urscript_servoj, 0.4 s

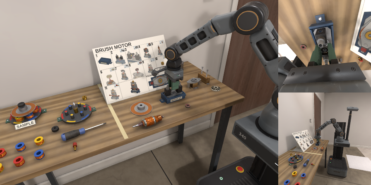R joints 59 32 97 0 53 120, 302 -412 77, -1 1 -100, 1 -100 -1, 20. Torso joints 433. Base. Camera 777 345 634, -29 -78 -56, -92 39 -6
servoj([1.0371, 0.5506, 1.6890, -0.0077, 0.9192, 2.0986])
rq_move(200)
set_torso([0.433])
set_base([0.000, 0.000, 0.0000])

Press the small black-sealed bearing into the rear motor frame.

servoj([1.0372, 0.5753, 1.6964, -0.0079, 0.8868, 2.0989])
rq_move(255)
set_base([0.000, 0.000, -0.0003])
